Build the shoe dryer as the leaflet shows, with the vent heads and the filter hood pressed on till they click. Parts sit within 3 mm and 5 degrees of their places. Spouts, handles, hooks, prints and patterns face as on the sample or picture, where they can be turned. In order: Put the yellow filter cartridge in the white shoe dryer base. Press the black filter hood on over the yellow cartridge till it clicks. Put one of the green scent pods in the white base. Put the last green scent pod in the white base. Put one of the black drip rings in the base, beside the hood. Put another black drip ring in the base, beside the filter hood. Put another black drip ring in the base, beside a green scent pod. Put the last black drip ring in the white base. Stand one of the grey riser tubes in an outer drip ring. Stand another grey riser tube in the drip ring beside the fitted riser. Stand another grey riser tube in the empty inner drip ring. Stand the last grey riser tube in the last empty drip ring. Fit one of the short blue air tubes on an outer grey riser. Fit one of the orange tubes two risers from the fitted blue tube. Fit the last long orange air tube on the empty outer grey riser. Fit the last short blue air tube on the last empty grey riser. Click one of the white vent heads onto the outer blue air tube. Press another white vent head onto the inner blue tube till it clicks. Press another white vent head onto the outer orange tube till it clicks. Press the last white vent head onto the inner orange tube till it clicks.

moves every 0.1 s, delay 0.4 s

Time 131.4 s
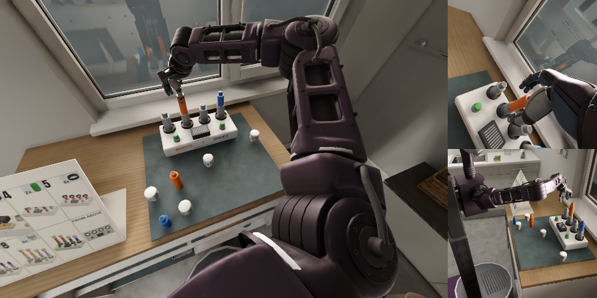C552 R456581368499600501426499567053t512506604i520572605m506572605r492534554l482533549e540527330 E463551

R500527444500486499500e496512504
R500529445499488499500e492512504
R500531446499490499500
R500534450499492499500
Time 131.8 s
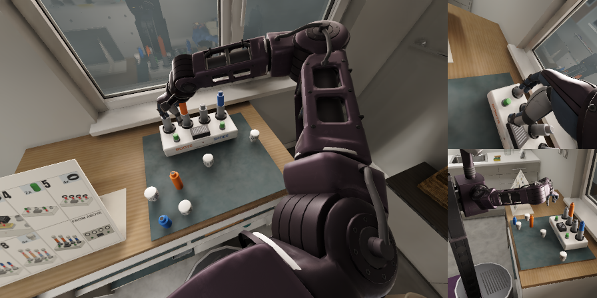C552 R456589347499600501415499553053t512506604i520572605m506572605r492534555l482533550e543530330 E463551

R500535455500493500500
R500531466500495500500
R500525478
R500515489
